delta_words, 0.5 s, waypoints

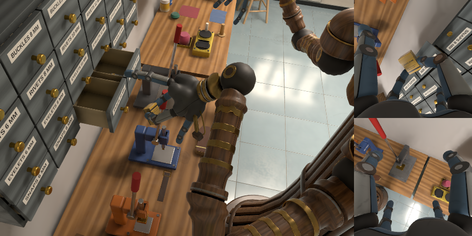R 258 766 1330, -64 76 -9, 38 42 83, 195, tips 0 -110 179, 109 0 179, 0 109 179, -109 0 179. L -33 672 568, -72 66 21, -38 -12 -92, 37, tips 0 28 179, 131 0 170, 0 -29 178, -129 0 170. Camera 2165, 4 78 62, 100 -5 0

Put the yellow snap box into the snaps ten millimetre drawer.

R right 0 tipaway 0 L left 71 up 88 near 2 tipaway 9 ccw 9 tipleft 10 close 15t500497498i505500496m500504498r500500500
